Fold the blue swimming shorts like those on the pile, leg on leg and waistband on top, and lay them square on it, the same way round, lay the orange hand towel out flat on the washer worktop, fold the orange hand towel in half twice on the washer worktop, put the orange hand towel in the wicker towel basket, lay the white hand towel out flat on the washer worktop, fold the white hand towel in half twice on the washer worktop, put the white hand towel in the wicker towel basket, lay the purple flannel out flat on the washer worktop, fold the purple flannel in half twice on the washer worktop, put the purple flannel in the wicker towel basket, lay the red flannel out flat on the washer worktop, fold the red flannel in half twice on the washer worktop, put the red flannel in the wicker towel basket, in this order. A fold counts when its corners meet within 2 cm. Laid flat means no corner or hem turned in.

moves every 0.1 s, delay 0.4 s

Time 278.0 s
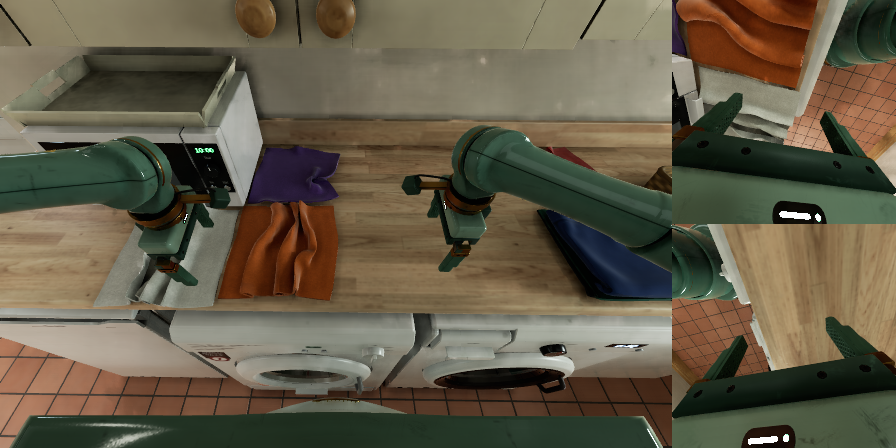C552 R547609329500599510499490599110e608562286 L432609319500599510502510401110e373537276 E500552

hold
R488501504 L500501505
R473503509499500500500 L501504511499500500500
R461507513 L500508516
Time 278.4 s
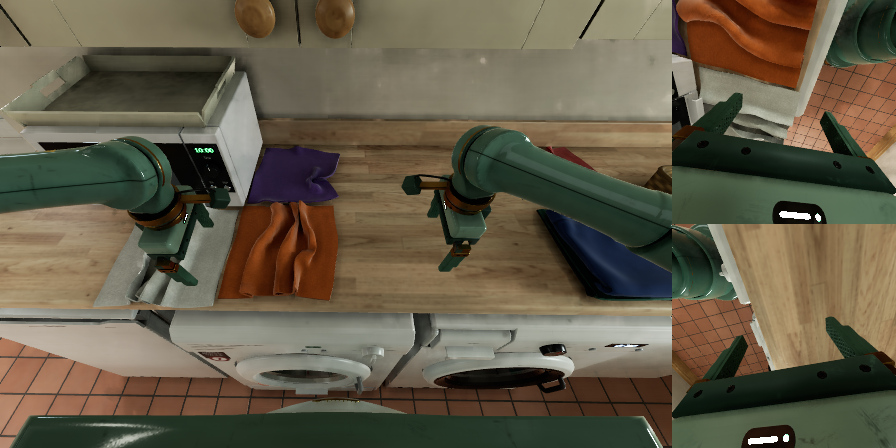C552 R547609329500599510499490599110e608562286 L432609319500599510502510401110e373537276 E500552

R456510516499500500500 L500512520499500500500
R455513516498500500500 L500514520498500500500
R457515515 L501516519
R460518515499500500500 L501519519499500500500
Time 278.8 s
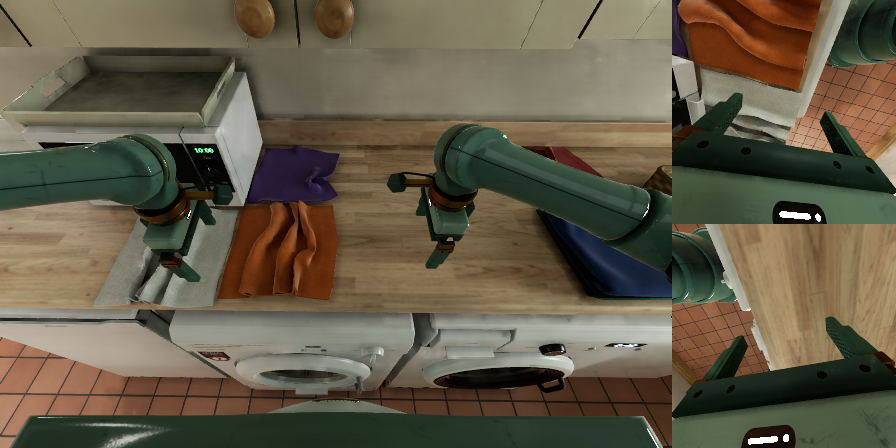C552 R537610332500600509499491600110e599563293 L432611323499600509502509400110e375538279 E500552

R462520514 L501521519499500500500
R465522513499500500500 L501523520499500500500
R467524513 L501524519499500499500
R469525513499500501500 L501525518499500499500
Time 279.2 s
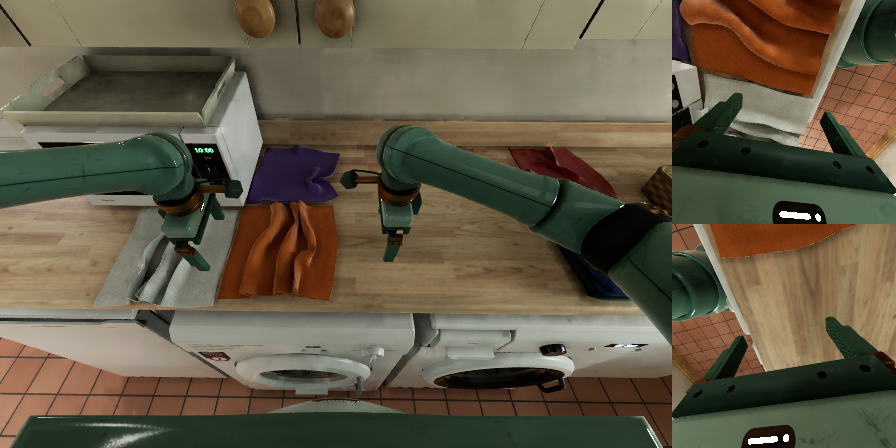C552 R521616338500600506499494600110e585566299 L432617331499600507501507400110e378540283 E500552

R472526512 L501526518499500500500
R474529512499500500500 L501529519499500500500
R477531511499500500500 L501531518499500500500
R482531509 L500531515499500500500
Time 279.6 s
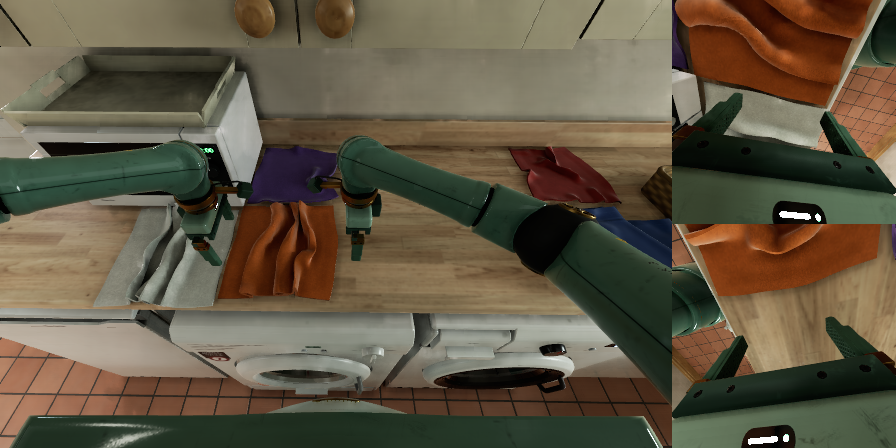C552 R506626344500600504499496600110e567570302 L432627340500600504501504400110e385546288 E500552

R486529508500500501500 L501528512499500500500
R491523506500500500500 L501522509
R494516504 L501516506
R497509502 L500508503
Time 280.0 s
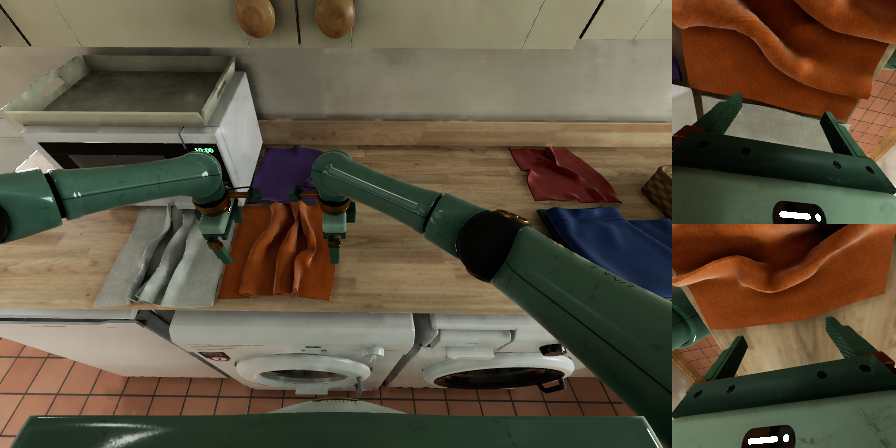C552 R495639349500600501499499600110e549572301 L433640347500600501501501400110e393554293 E500552

L500503501
hold
hold
hold
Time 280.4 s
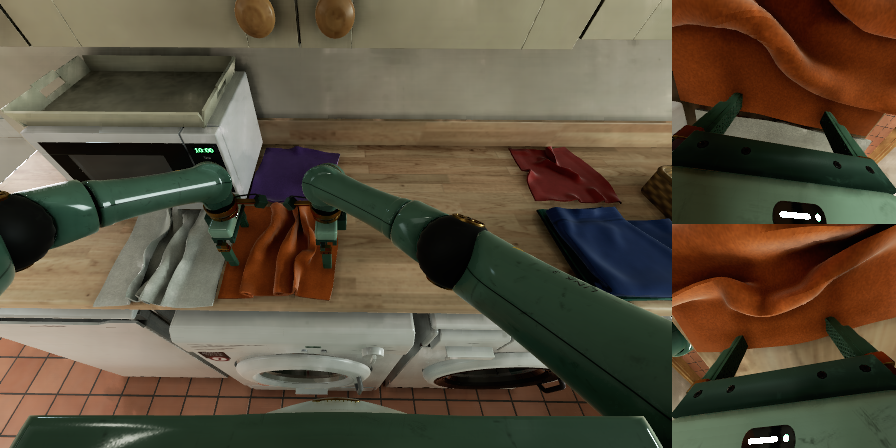C552 R491648352500600500499500600110e533571297 L433649351500600500501500400110e401561295 E500552

R500500500
R500501500 L500501499
R500501500
R500501499 L500502500
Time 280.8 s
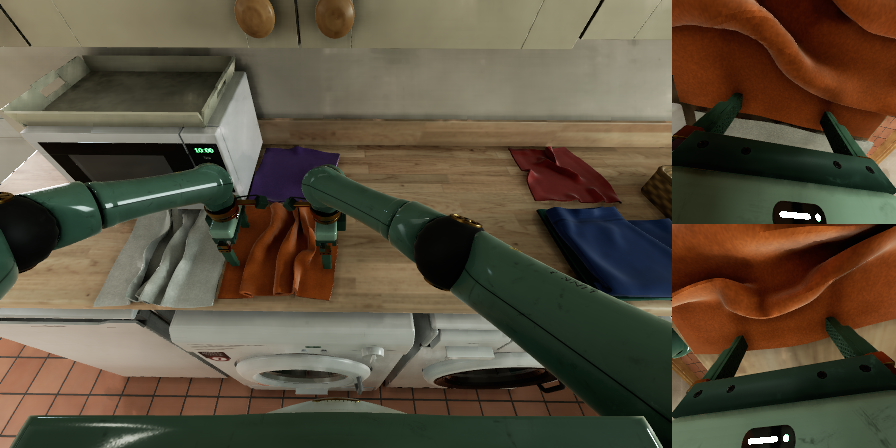C552 R491648352500600500499500600110e533571297 L433649351500600501501501400110e401561295 E500552

R500502499 L500502500
L501502500
hold
R501501500
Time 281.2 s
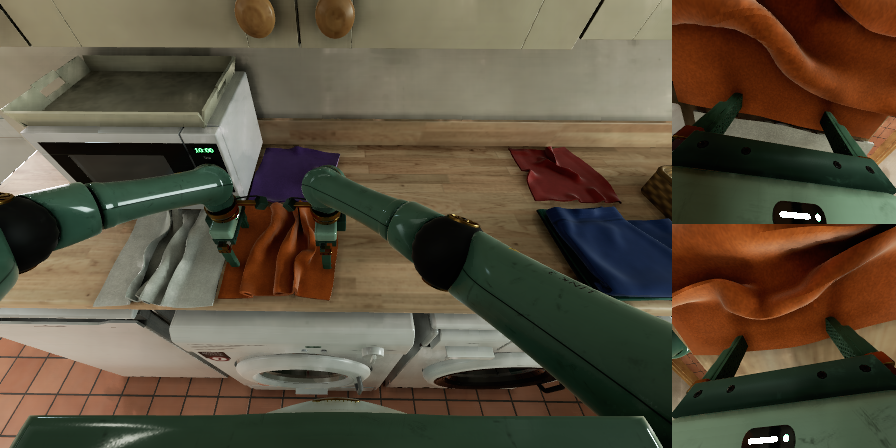C552 R491648352500600500499500600110e532571297 L433650351500600501501501400110e401561295 E500552

L500502499
L500502499500500500500
hold
hold
R505501500
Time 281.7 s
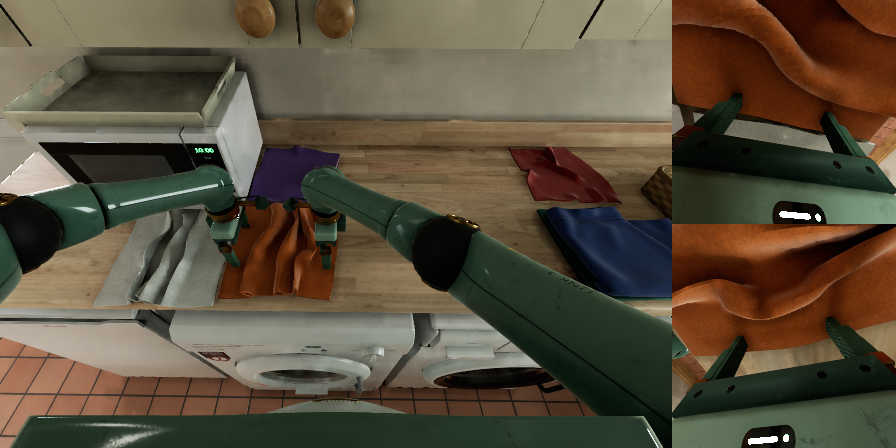C552 R491649352500600501499499600110e532571297 L433650352500600500501500400110e401562296 E500552

R513501500
R520502500 L500501500
R523502499499500500500
R523502499
R523502499 L500502499
R523502499
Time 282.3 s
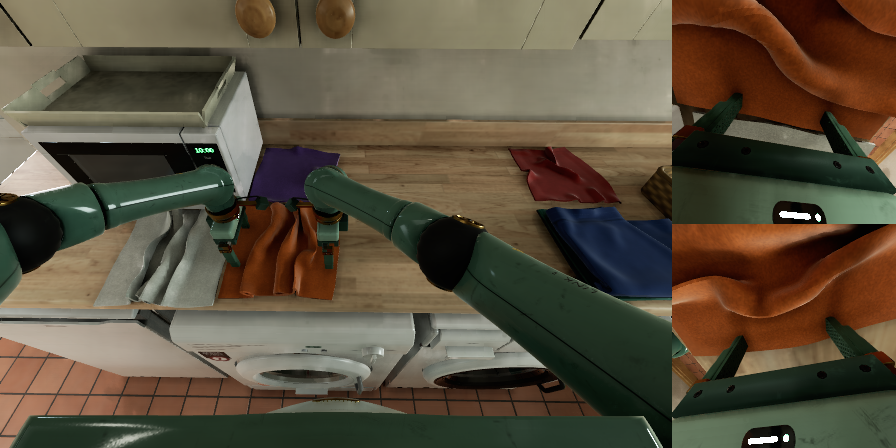C552 R494649352500600501499499600110e539573298 L433650351500600500501500400110e402562296 E500552

R523502499
R523502499
R523503500
R523502500
